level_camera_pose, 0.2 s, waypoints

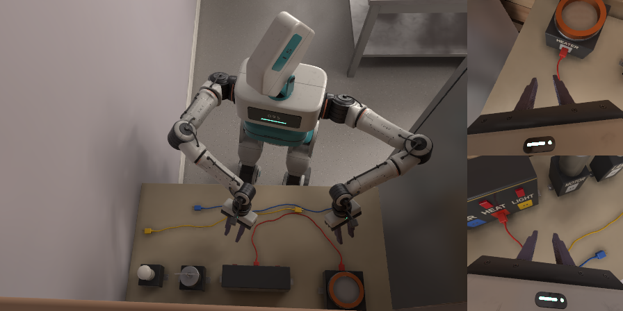R -91 1519 328, -22 90 -37, -84 1 54, 40. L 347 1518 316, 21 90 -38, -87 0 -48, 42. Base. Camera 1594, -5 91 40, 100 6 0
R477880332478590463416501554040 L587879329521590462413500452042 B500500500

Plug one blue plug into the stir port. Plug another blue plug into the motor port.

R470879339472591468425500566044 L588879335525591466420500440042
